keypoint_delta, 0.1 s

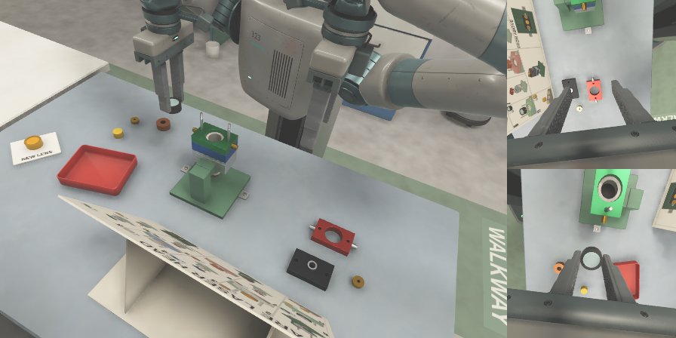R -143 447 610, 0 100 -1, -44 0 -90, 39. L 145 360 446, 1 100 0, 44 0 90, 72. Camera 1495, 7 73 68, 100 -9 0

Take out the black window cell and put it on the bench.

R459546528495499492504500510 L439485532499500501499500501
